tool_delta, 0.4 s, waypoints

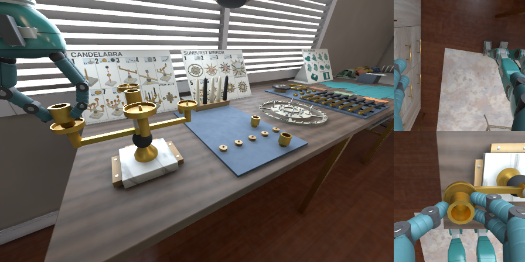R -247 99 246, 0 100 0, 86 0 51, 26, tips 0 -22 145, 12 22 147, -12 21 146. L -452 -119 -257, 0 100 0, 83 0 56, 126, tips 0 75 145, 12 -74 147, -12 -74 147. Base. Head -34 30. Camera 278, 0 50 87, 100 0 0

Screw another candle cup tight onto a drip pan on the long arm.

R499501500500500423511t500494500i500506500m500506500 L500500500 B500500500
